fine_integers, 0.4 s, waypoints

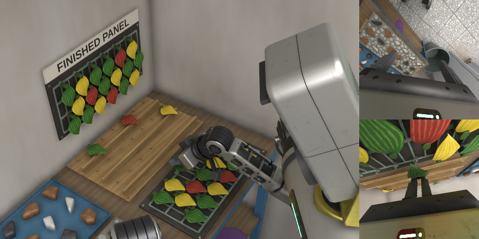R 318 -441 59, 55 -38 -74, 60 80 3, 11. L 385 123 300, 0 0 -100, 0 100 0, 110. Base. Camera 337 470 1042, -3 -74 -67, -100 4 -1
31845,-44096,5872,7773,22973,-2598,1147,38476,12288,29952,24,-31414,12,11000,0,0,0

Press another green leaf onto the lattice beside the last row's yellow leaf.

31406,-43875,4453,7767,22990,-2599,851,38503,12279,29943,26,-31417,13,11000,0,-5,3
